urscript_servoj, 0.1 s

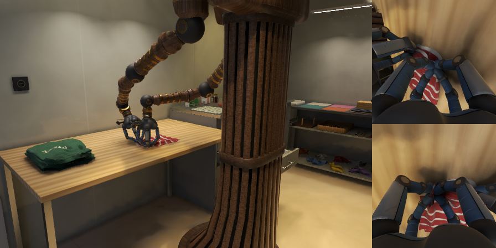R joints 9 44 -85 81 44 -87 114, 561 130 814, 0 0 -100, 73 -68 0, 12, tips 0 -19 167, 12 -2 163, 0 13 164, -14 -1 164. L joints 8 66 -112 30 113 -89 -102, 664 129 825, -57 -5 -82, 43 83 -35, 6, tips 0 14 173, 11 1 171, -2 -11 171, -10 0 171. Torso joints 495. Base. Camera -742 1118 1319, 68 -70 -22, -71 -70 0
servoj([0.1571, 0.7691, -1.4880, 1.4092, 0.7647, -1.5122, 1.9875]) # right
rq_move(240) # right
set_thumb([0.000, -0.019, 0.167]) # right
set_index([0.012, -0.002, 0.163]) # right
set_middle([0.000, 0.013, 0.164]) # right
set_ring([-0.014, -0.001, 0.164]) # right
servoj([0.1340, 1.1470, -1.9552, 0.5228, 1.9701, -1.5577, -1.7838]) # left
rq_move(247) # left
set_thumb([0.000, 0.014, 0.173]) # left
set_index([0.011, 0.001, 0.171]) # left
set_middle([-0.002, -0.011, 0.171]) # left
set_ring([-0.010, 0.000, 0.171]) # left
set_torso([0.495])
set_base([0.000, 0.000, 0.0000])

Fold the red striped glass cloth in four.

servoj([0.1554, 0.7700, -1.4861, 1.4067, 0.7650, -1.5096, 1.9853]) # right
rq_move(255) # right
set_thumb([0.000, -0.017, 0.169]) # right
set_index([0.009, 0.000, 0.166]) # right
set_middle([0.000, 0.008, 0.166]) # right
set_ring([-0.009, 0.000, 0.166]) # right
servoj([0.1333, 1.1466, -1.9550, 0.5206, 1.9704, -1.5582, -1.7849]) # left
rq_move(255) # left
set_thumb([0.000, -0.005, 0.160]) # left
set_index([-0.016, 0.000, 0.151]) # left
set_middle([0.000, 0.017, 0.150]) # left
set_ring([0.015, 0.000, 0.151]) # left
set_base([0.000, 0.000, -0.0001])
